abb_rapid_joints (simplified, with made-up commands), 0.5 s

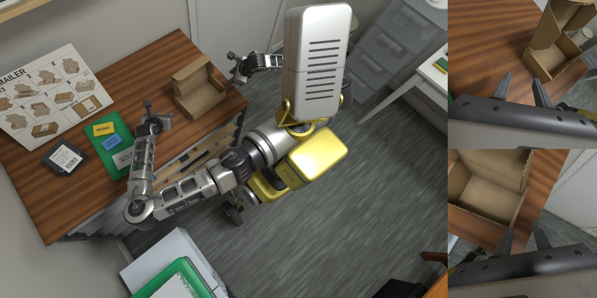R joints 50 32 -57 123 39 -96 26, 442 -77 998, 49 15 -86, 63 -74 23, 40. L joints 61 84 -77 116 97 -34 -16, 448 272 994, 50 -51 -70, -65 -75 9, 43. Torso joints 473. Base. Camera -73 398 1921, 25 -24 -94, -59 -80 5
T_ROB_R: MoveAbsJ [50.4,31.6,-57.4,123.0,38.7,-96.2,25.7], v10, fine, tool0;
T_ROB_R: g_MoveTo 39.8;
T_ROB_L: MoveAbsJ [61.4,83.6,-77.0,116.0,96.9,-33.8,-16.0], v10, fine, tool0;
T_ROB_L: g_MoveTo 43.4;
Set_torso [472.5];
Set_base [0.0,0.0,0.0];

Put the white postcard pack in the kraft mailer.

T_ROB_R: MoveAbsJ [62.3,34.4,-55.9,115.6,57.6,-99.8,-4.7], v150, fine, tool0;
T_ROB_L: MoveAbsJ [60.2,88.1,-76.8,124.7,63.2,-37.4,37.6], v100, fine, tool0;
T_ROB_L: g_MoveTo 91.1;
